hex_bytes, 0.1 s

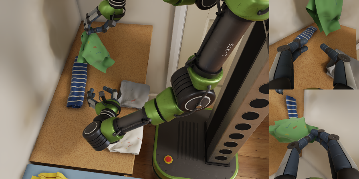R -183 647 716, -76 64 -11, -63 -77 -11, 0, tips 0 -5 146, 12 0 144, -12 6 148. L -165 842 577, -39 31 87, 92 1 40, 34, tips 0 26 146, 12 -26 147, -12 -25 147. Base. Camera 1697, -2 82 57, 100 3 0

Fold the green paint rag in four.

80A80A7F3800800800FFF800800800800800800800800800800800800800800800BAA800800800800800800800800800800800800
